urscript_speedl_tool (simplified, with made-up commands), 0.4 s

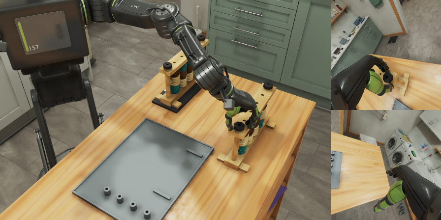R -440 597 609, 0 100 0, 34 0 -94, 96, tips 15 -12 123, 21 106 124, 4 106 125, -13 107 122, -28 104 102. L 210 756 787, 1 100 -1, -97 1 -25, 43, tips 15 -17 124, 23 -76 125, 7 -76 126, -10 -40 66, -21 -39 59. Base. Camera 938, -1 66 75, 100 2 0

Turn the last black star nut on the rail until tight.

right: speedl(in_tool([0.000, -0.001, -0.001, 0.00, 0.00, 0.00]), a=5)
right: rq_move(0)
right: set_thumb([0.000, 0.000, 0.000])
right: set_index([0.000, 0.000, 0.000])
right: set_middle([0.000, 0.000, 0.000])
right: set_ring([0.000, 0.000, 0.000])
right: set_little([0.000, 0.000, 0.000])
left: speedl(in_tool([-0.002, 0.002, -0.001, -0.01, 0.00, -0.12]), a=5)
left: rq_move(140)
left: set_thumb([0.000, 0.000, 0.000])
left: set_index([0.000, 0.000, 0.000])
left: set_middle([0.000, 0.000, 0.000])
left: set_ring([0.000, 0.000, 0.000])
left: set_little([0.000, 0.000, 0.000])
set_base([0.000, 0.000, 0.000])
